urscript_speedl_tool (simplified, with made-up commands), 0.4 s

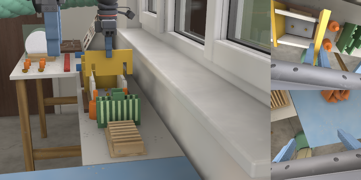R -148 106 615, 0 100 0, 18 0 -98, 110. L -95 239 1162, 0 100 0, 19 0 -98, 11. Base. Camera 445, 0 31 95, 100 0 0

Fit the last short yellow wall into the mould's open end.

right: speedl(in_tool([0.001, 0.002, 0.001, 0.00, 0.00, 0.00]), a=5)
right: rq_move(0)
left: speedl(in_tool([0.000, -0.011, 0.008, 0.00, 0.00, 0.00]), a=5)
left: rq_move(255)
set_base([0.000, 0.000, -0.002])
